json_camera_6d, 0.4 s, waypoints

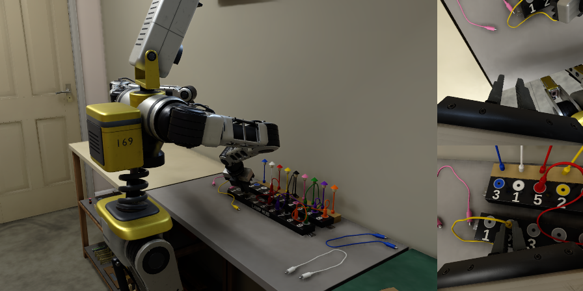R 108 177 1602, 32 66 68, 83 14 -54, 10. L -120 -4 1620, 1 96 27, -2 27 -96, 25. Base. Camera 643, -1 -96 -27
{"right": {"position": [0.108, 0.177, 1.602], "rotation": [0.452, -0.736, 0.504, 0.831, 0.143, -0.538], "gripper": 0.010}, "left": {"position": [-0.120, -0.004, 1.620], "rotation": [1.000, -0.007, -0.021, -0.018, 0.265, -0.964], "gripper": 0.025}, "base": [0.000, 0.000, 0.000]}

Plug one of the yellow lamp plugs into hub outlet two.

{"right": {"position": [0.109, 0.176, 1.601], "rotation": [0.452, -0.736, 0.504, 0.831, 0.143, -0.538], "gripper": 0.025}, "left": {"position": [-0.120, -0.005, 1.620], "rotation": [1.000, -0.006, -0.021, -0.018, 0.266, -0.964], "gripper": 0.025}, "base": [0.000, 0.000, 0.000]}
